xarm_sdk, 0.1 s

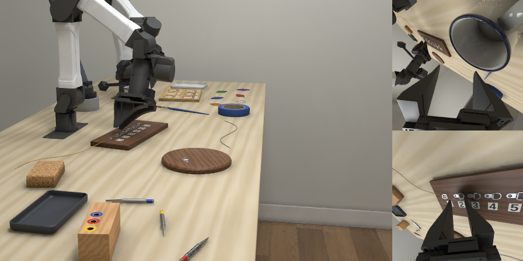R 254 -368 47, -8 -38 -92, 18 90 -39, 29. L 215 37 109, 33 -73 -60, 52 67 -52, 75. Camera 753 -1812 432, -18 95 -26, 98 19 1
right.set_servo_cartesian([253.7, -367.8, 46.7, -157.1, 0.1, 168.5])
right.set_gripper_position(325)
left.set_servo_cartesian([215.3, 36.6, 108.6, -139.1, 36.9, 169.7])
left.set_gripper_position(850)

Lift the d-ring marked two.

right.set_servo_cartesian([251.5, -367.3, 43.6, -156.8, -0.8, 170.0])
